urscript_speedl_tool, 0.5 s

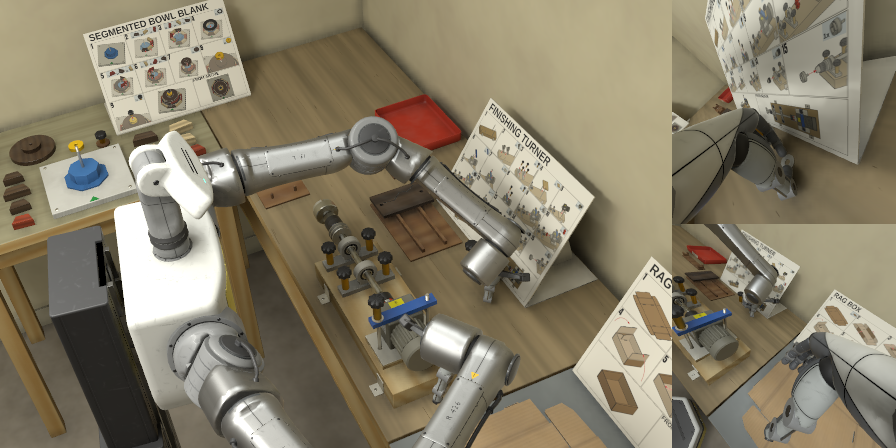R 104 1245 968, -24 97 6, 75 14 65, 89, tips 10 -2 134, 25 104 136, 6 104 135, -12 104 131. L 220 1488 1408, 0 100 5, -12 5 -99, 6, tips 17 -35 122, 19 -66 124, 7 -47 73, -11 -44 65. Base. Camera 1492, -6 66 74, 100 9 0

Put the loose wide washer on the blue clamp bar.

speedl(in_tool([0.000, 0.000, 0.000, 0.00, 0.00, 0.00]), a=5) # right
rq_move(36) # right
set_thumb([0.000, 0.000, 0.000]) # right
set_index([0.000, 0.000, 0.000]) # right
set_middle([0.000, 0.000, 0.000]) # right
set_ring([0.000, 0.000, 0.000]) # right
speedl(in_tool([0.001, -0.002, -0.032, 0.00, 0.00, 0.00]), a=5) # left
rq_move(255) # left
set_thumb([0.000, 0.004, 0.002]) # left
set_index([-0.002, -0.004, 0.001]) # left
set_middle([0.000, -0.001, 0.001]) # left
set_ring([0.000, -0.002, 0.002]) # left
set_base([0.000, 0.000, 0.000])
